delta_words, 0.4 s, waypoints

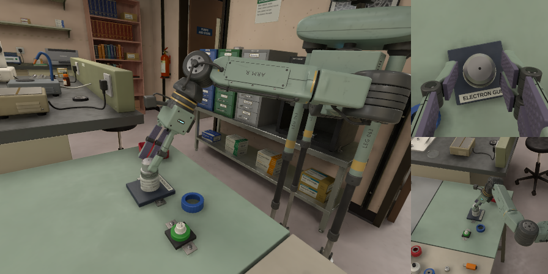R -119 240 447, -45 87 -22, -44 0 90, 49. Camera 333, 2 36 93, 100 -6 0

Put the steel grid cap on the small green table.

R right 0 close 44
